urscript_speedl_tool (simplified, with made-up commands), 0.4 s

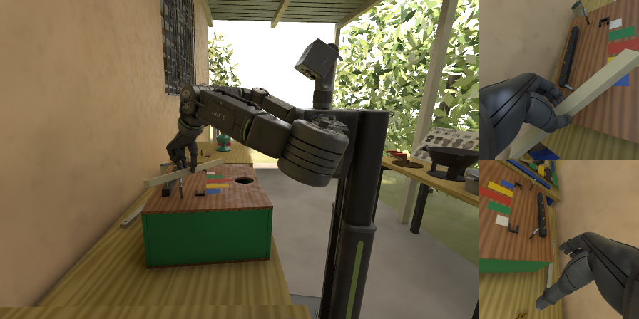R -215 145 1115, 0 100 1, -47 1 -88, 81, tips 13 -10 103, 18 89 104, 3 90 105, -11 90 102, -24 88 86. L -140 189 618, 13 99 -6, 77 -13 -62, 19, tips 13 -23 104, 20 -54 105, 5 -54 105, -9 -36 47, -18 -35 43. Base. Camera 1318, 0 25 97, 100 -2 0

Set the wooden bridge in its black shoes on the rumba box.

right: speedl(in_tool([-0.001, -0.001, 0.000, 0.00, 0.00, 0.00]), a=5)
right: rq_move(0)
right: set_thumb([0.000, 0.000, 0.000])
right: set_index([0.000, 0.000, 0.000])
right: set_middle([0.000, 0.000, 0.000])
right: set_ring([0.000, 0.000, 0.000])
right: set_little([0.000, 0.000, 0.000])
left: speedl(in_tool([0.181, -0.062, -0.001, -0.35, 0.17, -0.57]), a=5)
left: rq_move(242)
left: set_thumb([0.000, 0.000, 0.000])
left: set_index([0.000, 0.000, 0.000])
left: set_middle([0.000, 0.000, 0.000])
left: set_ring([0.000, 0.000, 0.000])
left: set_little([0.000, 0.000, 0.000])
set_base([0.000, 0.000, 0.000])
